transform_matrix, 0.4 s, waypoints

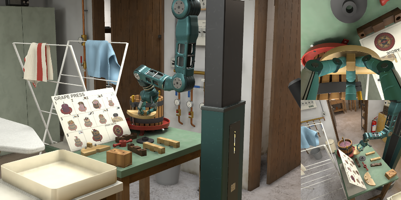R 398 -115 158, 45 -25 -86, 85 40 33, 14, tips 0 -16 151, 13 8 151, -12 7 151. Base. Camera -900 1703 621, 56 -81 -18, -82 -57 0
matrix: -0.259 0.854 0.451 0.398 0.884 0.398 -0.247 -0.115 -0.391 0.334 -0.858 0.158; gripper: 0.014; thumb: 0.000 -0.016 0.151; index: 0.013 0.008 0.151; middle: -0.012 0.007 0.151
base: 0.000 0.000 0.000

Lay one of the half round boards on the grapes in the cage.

matrix: -0.522 0.720 0.458 0.378 0.729 0.655 -0.199 -0.166 -0.443 0.230 -0.867 0.236; gripper: 0.001; thumb: 0.000 -0.004 0.145; index: 0.000 -0.005 0.142; middle: -0.001 -0.001 0.144
